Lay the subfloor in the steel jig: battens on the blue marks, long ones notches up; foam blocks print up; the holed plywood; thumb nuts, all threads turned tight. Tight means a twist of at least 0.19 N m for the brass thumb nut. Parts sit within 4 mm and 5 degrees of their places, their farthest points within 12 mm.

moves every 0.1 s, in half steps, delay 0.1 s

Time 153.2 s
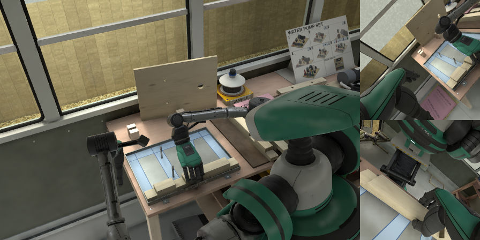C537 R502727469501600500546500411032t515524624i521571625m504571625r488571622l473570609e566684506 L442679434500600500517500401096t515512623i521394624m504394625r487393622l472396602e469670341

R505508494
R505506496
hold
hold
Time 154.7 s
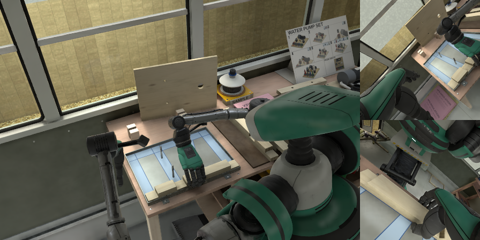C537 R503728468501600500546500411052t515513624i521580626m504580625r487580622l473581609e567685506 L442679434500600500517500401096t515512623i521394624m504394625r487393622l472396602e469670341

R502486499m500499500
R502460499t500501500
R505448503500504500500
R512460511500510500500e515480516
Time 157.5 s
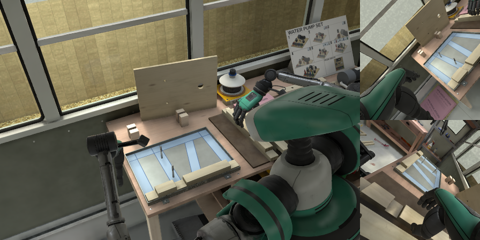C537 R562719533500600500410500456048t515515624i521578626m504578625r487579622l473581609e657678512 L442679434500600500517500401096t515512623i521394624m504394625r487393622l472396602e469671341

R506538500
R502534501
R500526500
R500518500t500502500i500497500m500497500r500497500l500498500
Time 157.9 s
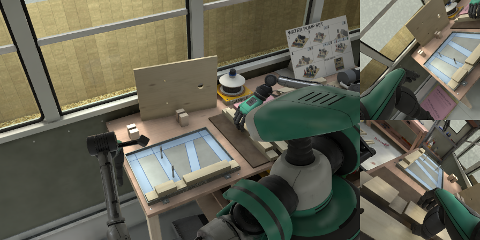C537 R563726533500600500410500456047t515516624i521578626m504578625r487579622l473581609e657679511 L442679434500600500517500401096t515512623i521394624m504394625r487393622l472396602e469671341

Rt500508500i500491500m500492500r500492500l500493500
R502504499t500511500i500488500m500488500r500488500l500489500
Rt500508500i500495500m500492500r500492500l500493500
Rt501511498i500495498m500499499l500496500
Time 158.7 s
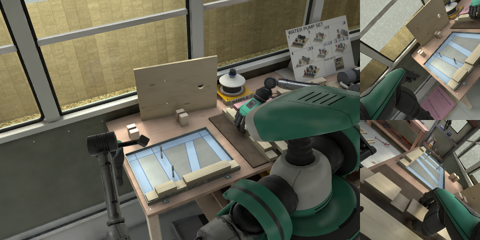C537 R563727533500600500410500456032t516525624i520571625m504571625r487570622l473571609e658679511 L442679434500600500517500401096t515512623i521394624m504394625r487393622l472396602e469671341

Rt504542481i500473491
R500496500
R500484500t503541482i500474492m500487496
R498466501500502500500t502538484i499476492m500489496
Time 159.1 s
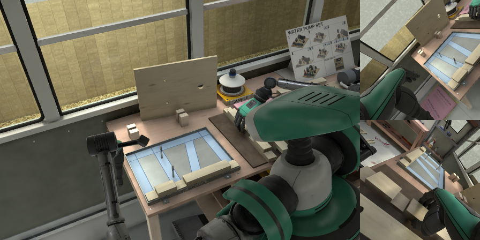C537 R563726533500600500410500456031t517524624i522571625m504570625r488569622l473568610e657679511 L442679434500600500517500401096t515512623i521394624m504394625r487393622l472396602e469671341

R493442498500504500500t501536486i498478493m500490496r500495499
R482426495500510500500t500534488i498479494m500491497
R456430492500522500500t500532488i499480494e476488517
R426446488502538499500t499531489i500481494m500492497
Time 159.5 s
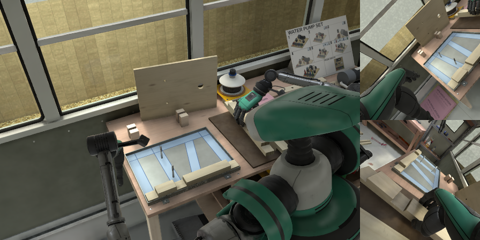C537 R557713533500600500406500467032t517524624i520571625m504570625r487569622l473568610e655677513 L442679434500600500517500401096t515512623i521394624m504394625r487393622l472396602e469671341

R392466486502554499500t499530490i500481495
R370478481502566499500
R358484479502572499500t499531489l501499499
R354486478502576499500
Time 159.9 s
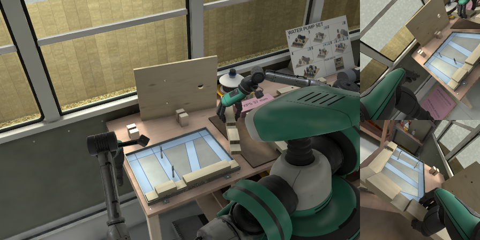C537 R531709529502600501401501511032t516523624i521570626m504570625r487569622l473568609e640676521 L442679434500600500517500401096t515512623i521394624m504394625r487393622l472396602e469671341

R354488478502576499500t499532488
R352490478502576501500t500534487i500480494m501491497l501500500
R355494480504576499500e325476499
R357500481504576499500t500535487l500500501e321474477
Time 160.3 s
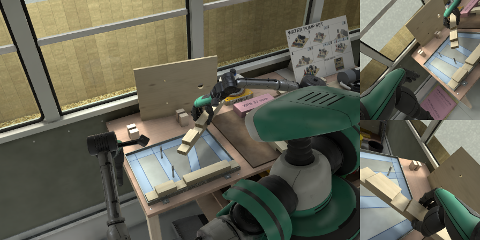C537 R502708526503600501420502560032t516523624i521570626m504570625r487569622l474569609e608673525 L442679434500600500517500401096t515512623i521394624m504394625r487393622l472396602e469671341

R363514481504572499500l499500500e327480456
R376534482504564499500t499535487
R402554487504552499500t499534487
R431566491502538499500
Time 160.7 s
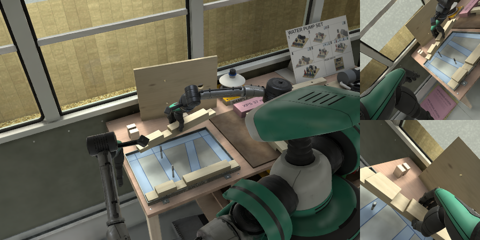C537 R481713523504600501447501585032t515523624i521570626m504570625r487569622l473569609e577671514 L442679434500600500517500401096t515512623i521394624m504394625r487393622l472396602e469670341

R463560496502522499500
R483542499501510502500
R496522499501504502500
R500508500
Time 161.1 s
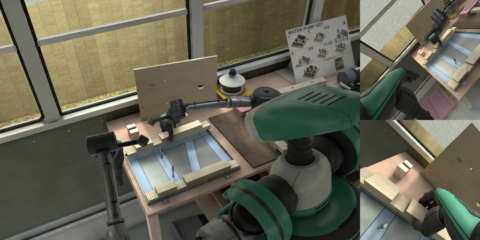C537 R476723522504600501457500590032t515523624i521570626m504570625r487569622l473569609e570676510 L442679434500600500517500401096t515512623i521394624m504394625r487393622l472396602e469670341

hold
hold
R503494497501498502500
R505492496501496504500
R503502497
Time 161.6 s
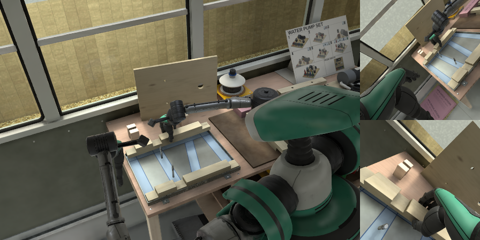C537 R476722522503600502456500590032t515523624i521570626m504570625r487569622l473569609e571676510 L442679434500600500517500401096t515512623i521394624m504394625r487393622l472396602e469670341

R501514498498498501500
R495516497
R493510498
R495508497501500502500
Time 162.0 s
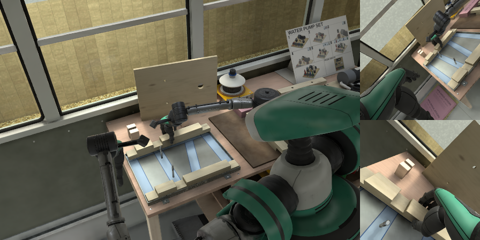C537 R475725521502600501455500589032t515523624i521570626m504570625r487569622l473569609e570677510 L442679434500600500517500401096t515512623i521394624m504394625r487393622l472396602e469670341

R500512500499500504500
R501512504r501494498l501499500
R500510506499500502500
R500508506
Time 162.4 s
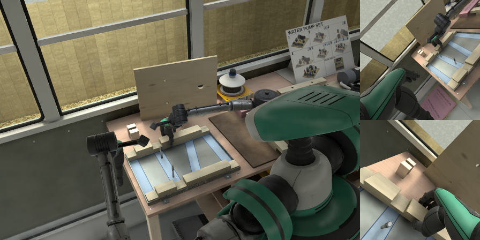C537 R475727522500600501455500589032t515523624i521570626m504570625r488569622l473569609e571679511 L442679434500600500517500401096t515512623i521394624m504394625r487393622l472396602e469670341

R501506504e502496501
hold
hold
hold
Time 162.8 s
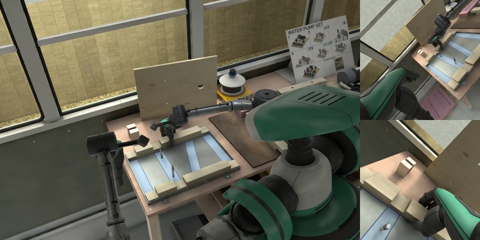C537 R475728522500600500455500589032t515523624i521570625m504570625r488569622l473569609e571678511 L442679434500600500517500401096t515512623i521394624m504394625r487393622l472396602e469670341

R500502500t500527491i499485496m500493498r500496499
Rt500510498i500495499m500498499r500499500
Rt500499500i500501500m500501500r500501500l500501500
Rt500499500i500501500m500502500r500501500l500502500
Rt500499500i500502500m500502500r500502500l500503500
Rt500499500i500502500m500502500r500503500l500503500
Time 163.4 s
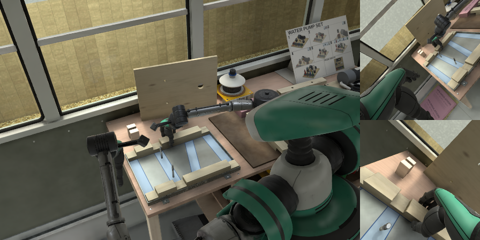C537 R475729522500600500455500589037t515520624i521572626m504572625r488571622l473571609e571679511 L442679434500600500517500401096t515512623i521394624m504394625r487393622l472396602e469670341

Rt500494500i500506500m500505500r500506500l500507500
Rt500491500i500509500m500508501r500508500l500509500
Rt500494500i500506500m500506501l499508500
Rt500498500i500502500m500503500
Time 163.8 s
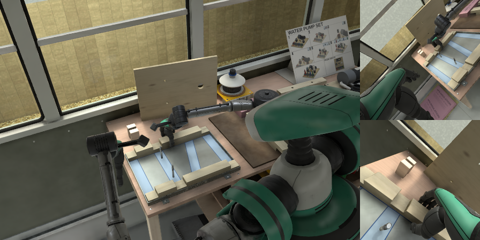C537 R475729522500600500455500589051t515513625i521580626m504579626r487579622l473580609e571679511 L442679434500600500517500401096t515512623i521394624m504394625r487393622l472396602e469670341

R500494500
R500472500t500501500
R502450501
R513452502500494500500
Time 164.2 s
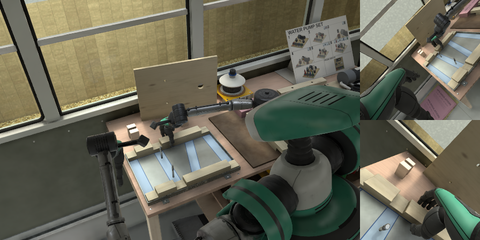C537 R475723523500600501455500589051t515514624i521580626m504579625r487580622l473581609e571677511 L442679434500600500517500401096t515512623i521394624m504394625r487393622l472396602e469670341

R529468508500486500500t500501500i500499500r500499500
R560480520500472500500m500499500
R592484530500458500500t500501500e617496558
R621490536500446500500l500499500e655500559
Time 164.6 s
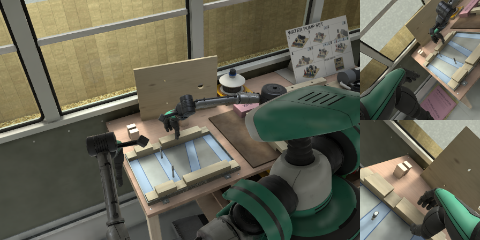C537 R489719527500600501436499577049t515515625i521579626m504579625r487579622l473581609e585675519 L442679434500600500517500401096t515512623i521394624m504394625r487393622l472396602e469670341

R637492535498438501500e674506546
R647496532498436501500e680512525
R649496526498434501500e680508502
R651496517500436500500
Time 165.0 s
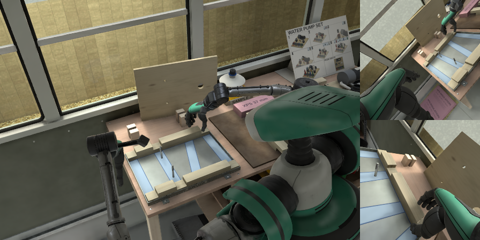C537 R514718532499600501412499547049t515515625i521579626m504579625r487579622l473581609e620677525 L442679434500600500517500401096t515512623i521394624m504394625r487393622l472396602e469671341

R652498508499436498500
R652496500499438498500
R650498494498440501500
R650498486498442501500
